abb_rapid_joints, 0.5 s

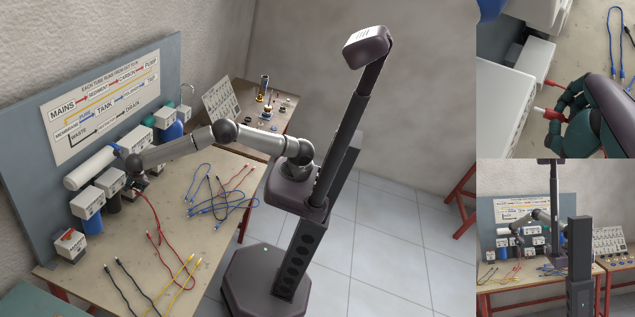R joints -32 73 3 40 -30 68 149, 691 314 176, 36 29 -89, -7 -94 -34, 1, tips 17 36 105, 18 58 108, 6 45 62, -10 43 55, -22 42 51. Torso joints 778. Base. Camera 40 1081 1161, 20 -76 -62, -92 -36 14
MoveAbsJ [-32.2,73.2,3.2,40.2,-29.7,67.9,148.7], vmax, fine, tool0;
g_MoveTo 0.9;
Set_thumb [17.4,35.5,105.3];
Set_index [18.4,57.5,107.5];
Set_middle [6.4,45.3,62.0];
Set_ring [-10.3,43.5,55.4];
Set_little [-22.3,42.3,50.5];
Set_torso [777.6];
Set_base [0.0,0.0,0.0];

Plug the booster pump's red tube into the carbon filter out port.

MoveAbsJ [-31.7,75.7,3.4,35.1,-29.3,70.0,146.7], vmax, fine, tool0;
g_MoveTo 0.3;
Set_thumb [20.3,53.8,95.1];
Set_index [22.7,37.7,93.7];
Set_middle [6.3,44.9,62.5];
Set_ring [-10.4,43.0,55.2];
Set_little [-22.1,41.9,51.1];
